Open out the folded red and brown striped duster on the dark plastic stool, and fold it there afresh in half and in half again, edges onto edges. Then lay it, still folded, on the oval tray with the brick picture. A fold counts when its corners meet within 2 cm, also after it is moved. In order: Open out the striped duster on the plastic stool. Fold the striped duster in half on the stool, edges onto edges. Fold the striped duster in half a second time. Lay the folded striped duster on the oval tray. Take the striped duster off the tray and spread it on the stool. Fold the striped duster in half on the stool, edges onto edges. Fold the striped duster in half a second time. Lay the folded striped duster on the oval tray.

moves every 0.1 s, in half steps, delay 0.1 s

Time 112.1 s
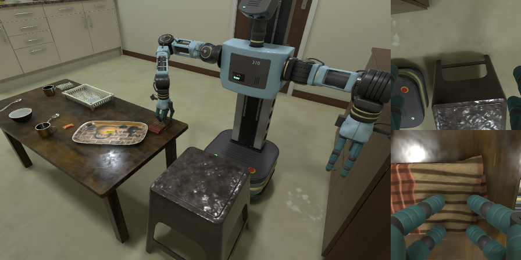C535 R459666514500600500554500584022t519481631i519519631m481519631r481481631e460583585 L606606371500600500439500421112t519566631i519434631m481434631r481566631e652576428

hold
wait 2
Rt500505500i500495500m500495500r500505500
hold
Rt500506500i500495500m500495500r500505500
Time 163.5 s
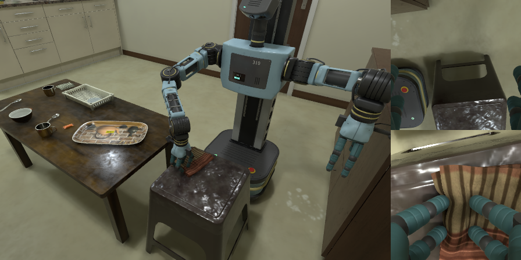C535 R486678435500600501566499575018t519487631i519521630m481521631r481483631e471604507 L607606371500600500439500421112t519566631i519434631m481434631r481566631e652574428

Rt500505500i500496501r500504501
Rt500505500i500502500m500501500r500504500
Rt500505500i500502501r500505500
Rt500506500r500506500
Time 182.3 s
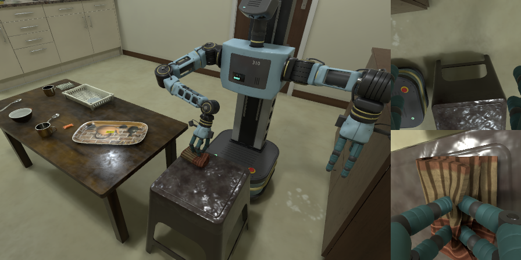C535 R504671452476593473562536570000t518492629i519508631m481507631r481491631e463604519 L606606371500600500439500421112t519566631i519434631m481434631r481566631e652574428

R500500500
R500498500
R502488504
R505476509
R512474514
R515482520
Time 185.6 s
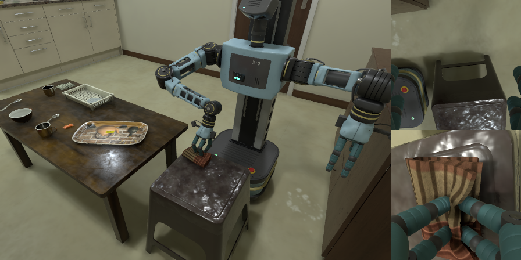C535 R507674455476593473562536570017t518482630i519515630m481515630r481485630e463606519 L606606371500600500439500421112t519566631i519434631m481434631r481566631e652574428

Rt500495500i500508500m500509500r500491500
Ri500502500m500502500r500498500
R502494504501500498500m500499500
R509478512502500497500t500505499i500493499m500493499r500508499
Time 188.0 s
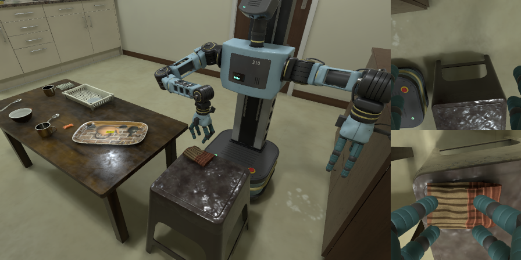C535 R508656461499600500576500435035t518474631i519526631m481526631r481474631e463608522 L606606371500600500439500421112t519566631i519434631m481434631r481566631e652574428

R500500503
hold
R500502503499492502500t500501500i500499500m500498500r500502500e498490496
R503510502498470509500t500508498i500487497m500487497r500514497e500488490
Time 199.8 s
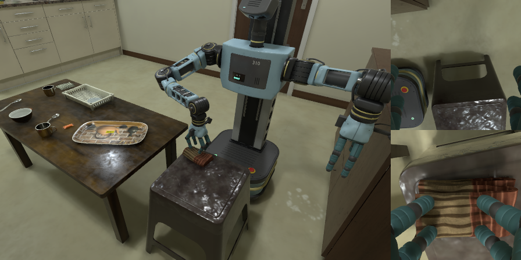C535 R503670456500600500575500434042t519471631i519529631m481529631r481471631e464610521 L606606371500600500439500421112t519566631i519434631m481434631r481566631e652574428

R492540494
R497524500
hold
hold
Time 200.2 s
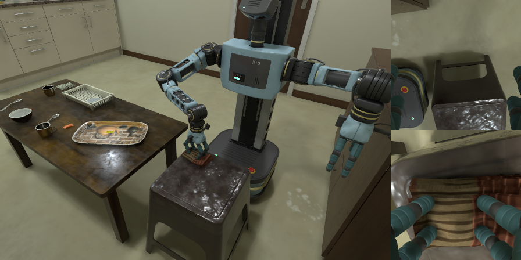C535 R502675455499600500575500434042t519471631i519529631m481528631r481471631e465612521 L606606371500600500439500421112t519566631i519434631m481434631r481566631e652574428

R499504502
Rm500501500
Rt500505500i500496500m500495500r500504500
hold
Ri500496500r500504500
Rt500505500i500496500m500495500r500504500
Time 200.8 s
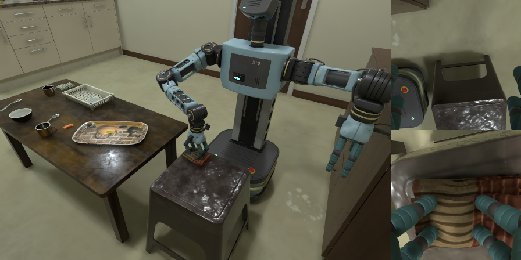C535 R502675455499600499575500434036t519475631i519526631m481525631r481473631e465612521 L606606371500600500439500421112t519566631i519434631m481434631r481566631e652574428

Ri500496500m500495500r500504500
Rt500504500i500496500m500495500r500504500
Rt500505500i500496500m500495500r500504500
Ri500496500m500495500r500504500
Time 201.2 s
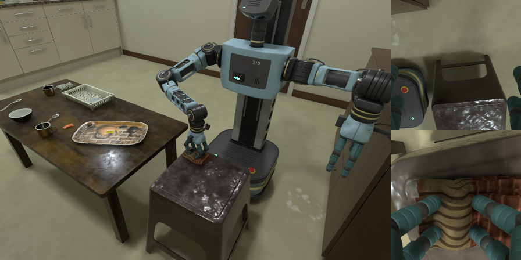C535 R502675455499600499575500434028t519479631i519523631m481522631r481477631e465612521 L606606371500600500439500421112t519566631i519434631m481434631r481566631e652574428

Rt500505500i500496500m500495500r500504500
Rt500505500i500501500m500495500r500499500
Rt500505500m500495500
Rt500505500m500494500
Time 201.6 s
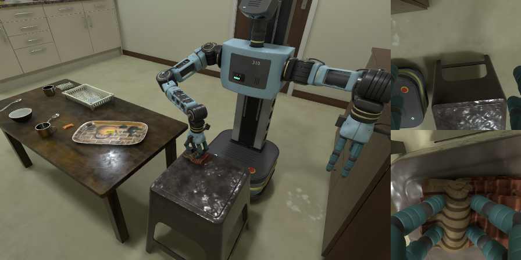C535 R502675455499600499575500434023t519483631i519522631m481518632r481478631e465612521 L606606371500600500439500421112t519566631i519434631m481434631r481566631e652574428

Rt500505500m500494500
Rt500506500m500494500
Rt500506499m500493499
Rt500507499m500492499
Rt500502499i500501500
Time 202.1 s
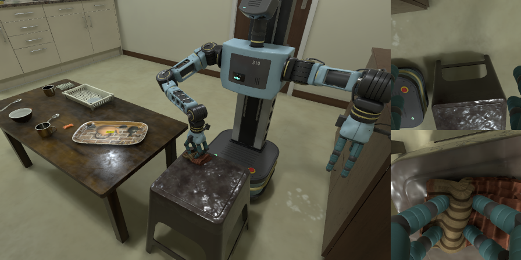C535 R502675455499600499575500434019t518488632i519523631m481515632r481477631e465612521 L606606371500600500439500421112t519566631i519434631m481434631r481566631e652574428

Rt500504499i500497500m500494498r500503500
Rt500509496i500489497m500487494r500511497
Rt500514494i500481494m500480490r500518494
R499500502t500514493i500480493m500479489r500519493
R499484502m500481491r500516494
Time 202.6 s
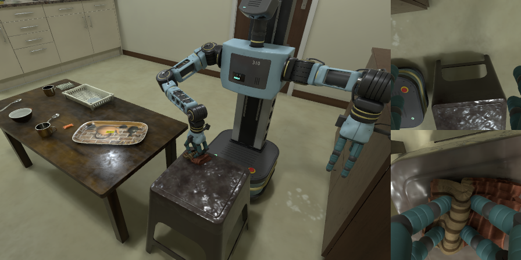C535 R502675455499600499575500434012t518491630i519519630m481510630r481482629e465612521 L606606371500600500439500421112t519566631i519434631m481434631r481566631e652574428

R499464502t501512495i500484494
R500448503
R500444503
R500460503i500484494
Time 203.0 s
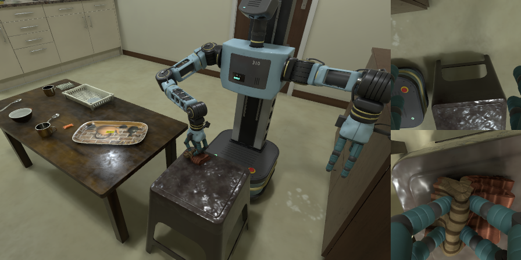C535 R502670455499600499575500434011t518492630i519519630m481510630r481483629e463610521 L606606371500600500439500421112t519566631i519434631m481434631r481566631e652574428

Rr500515495
hold
hold
Rm500481491
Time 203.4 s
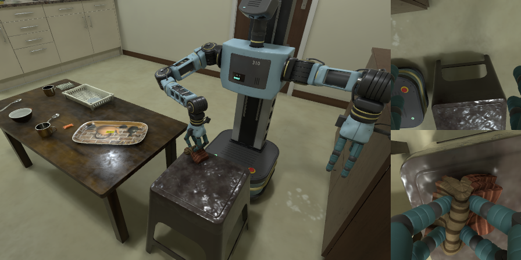C535 R502666455499600500575500434011t518492630i519519630m481510631r481483630e463609521 L606606371500600500439500421112t519566631i519434631m481434631r481566631e652574428

hold
R500498503
R500476503i500483494
R499440502
R480418510500496500500
R451418520500490503500t500512494r500515494e473456525
R418442533499484504500
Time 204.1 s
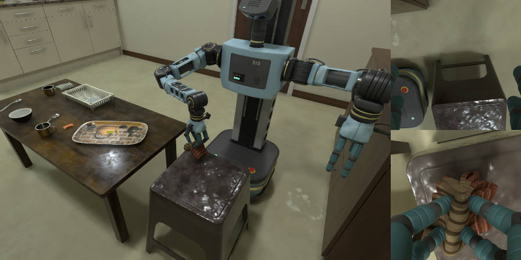C535 R501656456499600500576500435011t518492630i519518630m481510631r481483630e461604522 L606606371500600500439500421112t519566631i519434631m481434631r481566631e652574428

R394466541501480506500
R382484547501476506500
R378494549501476508500
R378496549499474507500
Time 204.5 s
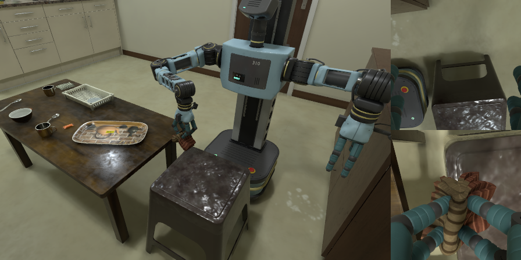C535 R483650462497600499583502445011t518492630i519518630m481509631r481483630e455599535 L606606371500600500439500421112t519566631i519434631m481434631r481566631e652575428

R375496549498474509500
R375496549499474507500
R376496550501474508500
R378496549501474508500
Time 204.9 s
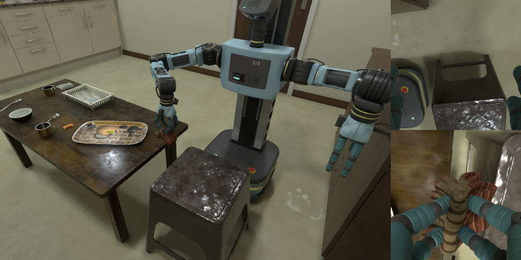C535 R461650470493600497591505458010t519492630i519518630m481509630r481483630e452596549 L606606371500600500439500421112t519566631i519434631m481434631r481566631e652575428

R378496549500474510500t500512495e498480554
R378496549498476509500e500482548
R378494549498476509500e501482544
R378494549498474509500e502486537
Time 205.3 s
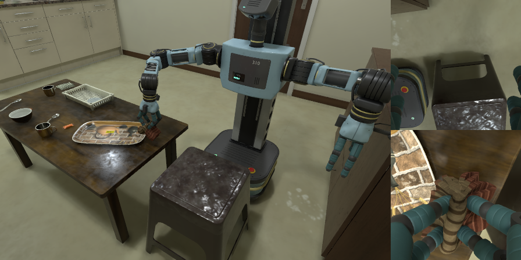C535 R440649479489599496596509472010t519492630i519518630m481508630r481483630e452593558 L606606371500600500439500421112t519566631i519434631m481434631r481566631e652574428

R376494548500474510500r500516494
R379500544501474508500
R384508541499476507500m500482491
R396518532499482507500
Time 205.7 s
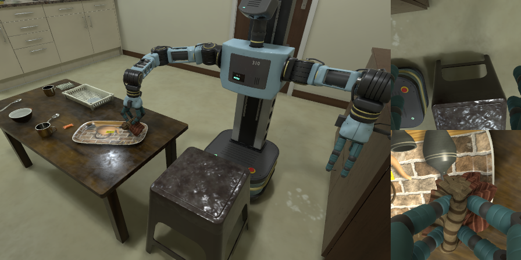C535 R419649486486599494598513486009t519493630i519518630m481508630r481483630e452592562 L606606371500600500439500421112t519566631i519434631m481434631r481566631e652575428

R410526524
R423534513
R433540508
R441546504
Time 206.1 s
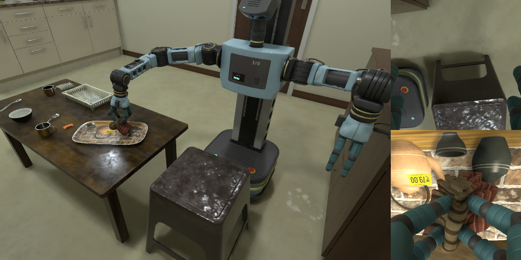C535 R403654490484598492599515492009t519493630i519518630m481508630r481484630e452594559 L606606371500600500439500421112t519566631i519434631m481434631r481566631e652575428

R452548503
R463550502
R474550500
R486540499
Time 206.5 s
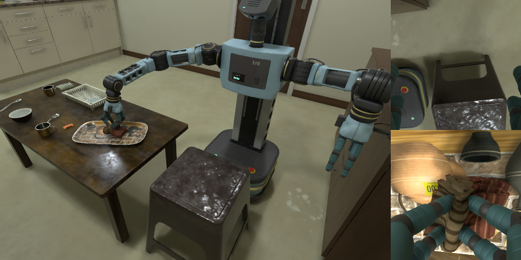C535 R394662491484598493599515492009t519493630i519518630m481508630r481484630e452597553 L606606371500600500439500421112t519566631i519434631m481434631r481566631e652575428

R493522499
hold
hold
R503500500500498500500
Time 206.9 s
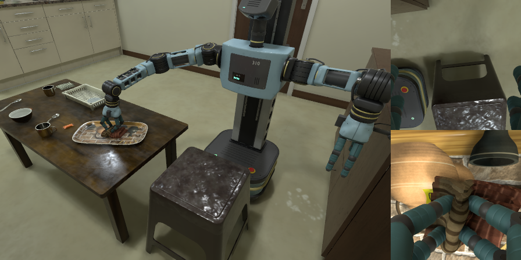C535 R393666491484598492598516492009t519493630i519517630m481508630r481484630e452599551 L606606371500600500439500421112t519566631i519434631m481434631r481566631e652575428

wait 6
Rt500510495i500485494m500483491r500514494
Rt500499499i500495498m500496497r500504498
Rt500482501i500510501m500516501r500489501
Rt499473501i500518502m500527501r500481502
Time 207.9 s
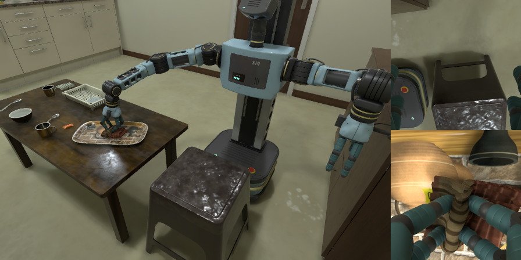C535 R393666491484598492599515493011t519490630i519517630m481509630r481483630e452599551 L606606371500600500439500421112t519566631i519434631m481434631r481566631e652575428

Rt499473500i500520501m500528500r500480501
Rt499482499i500519500m500525498r500486500
Rt500494500i500515500m500518498r500494500
Ri500511499m500513498r500499500
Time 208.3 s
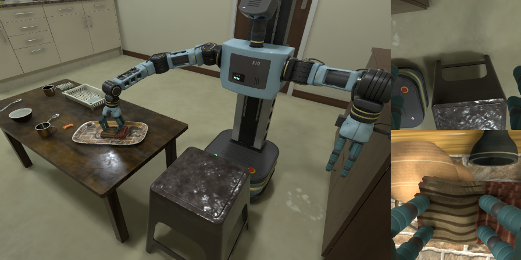C535 R393666491484598492599515493057t518462631i519535631m481537630r481464631e452599551 L606606371500600500439500421112t519566631i519434631m481434631r481566631e652575428

R502494501i500506500m500507499
R502476504t500506499i500490499m500489500r500509499
R507452511t500512498i500477498m500475499r500520497
R517424524t500519496i500466493m500465495r500529493
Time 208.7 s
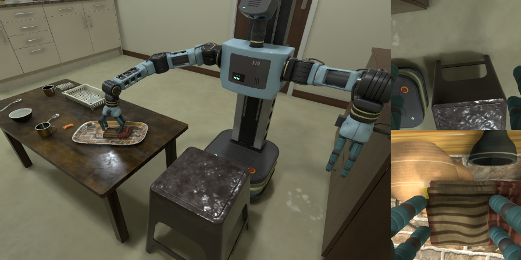C535 R393664491484598492599515493056t518465631i519538630m481540630r481467631e452597553 L606606371500600500439500421112t519566631i519434631m481434631r481566631e652575428

R524406537t500496501i500503501m500500502r500494501
R531396545i500513502m500511502r500485502
R531394548
R531394548t500495500
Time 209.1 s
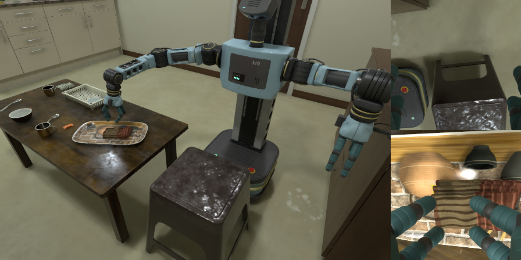C535 R397649497483598492598516493048t518467631i519530631m481530631r481470631e453592564 L606606371500600500439500421112t519566631i519434631m481434631r481566631e652575428

R529404543
R521436529
hold
R503492505
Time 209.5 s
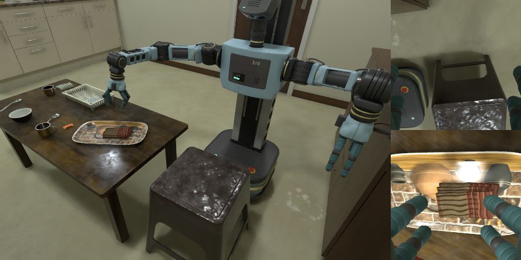C535 R401634503483598492598516493056t518464631i519536631m481536631r481464631e454588570 L606606371500600500439500421112t519566631i519434631m481434631r481566631e652575428

hold
hold
R485524490495500496500t500508500i500492500m500492500r500508500e495502483
R469550481491500493500t500512500i500488500m500488500r500512500e492508468
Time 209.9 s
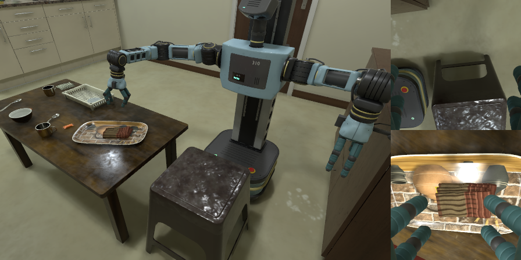C535 R401634504484598492599516493056t518464631i519536631m481536631r481464631e454588570 L606606371500600500439500421112t519566631i519434631m481434631r481566631e652574428

R457572474486498489500t500512500i500488500m500488500r500512500
R453576473486498489500t500511500i500488500m500488500r500512500
R453576473484498488500t500507499i500489498m500490498r500510498
R457572474485498490500t500504500i500496500m500496500r500504500
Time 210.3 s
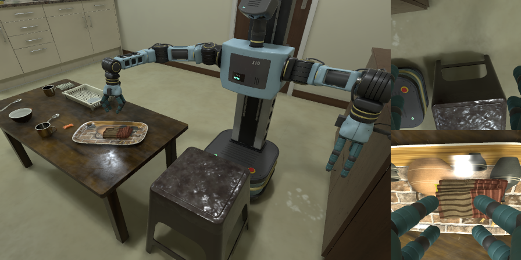C535 R393647498492598484600507493026t518479631i519521631m481521631r481479631e452592561 L606606371500600500439500421112t519566631i519434631m481434631r481566631e652574428

R471552482489500494500t500508497i500488496m500488496r500512496
Rt500516494i500477490m500477490r500523490
Rt500503500i500494499m500494499r500505499
Rt500494503i500507503m500507503r500493503
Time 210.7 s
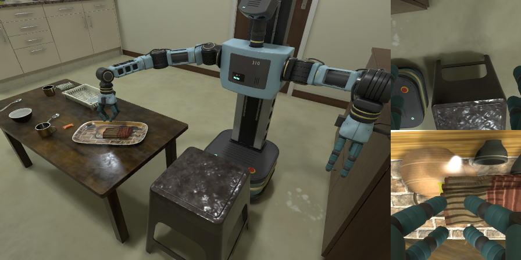C535 R389654496495598480600504493001t518490627i519507626m481507626r481493626e452594555 L606606371500600500439500421112t519566631i519434631m481434631r481566631e652574428

Rt500490504
R500500497t500492502i500512503m500512503r500489503
R501508486504500501500
R501520470508500499500
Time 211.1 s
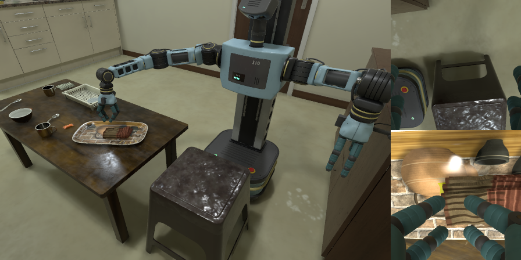C535 R389654496495598480600504493022t518480631i519518631m481518631r481482631e452595554 L606606371500600500439500421112t519566631i519434631m481434631r481566631e652574428

R501528460513500500500
R501530460514500498500
R501520473
hold
